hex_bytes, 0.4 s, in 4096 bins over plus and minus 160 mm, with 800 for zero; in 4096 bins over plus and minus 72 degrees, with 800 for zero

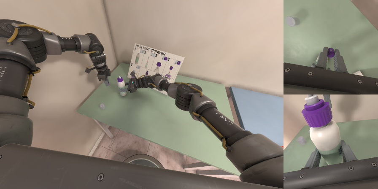R -155 528 507, -93 37 7, 7 0 100, 50. L -255 488 514, 0 100 0, -8 0 100, 18. Base. Camera 600, 0 77 64, 100 0 0

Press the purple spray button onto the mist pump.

800800800800800800A245E47BE4337F87FD931FF5800800800
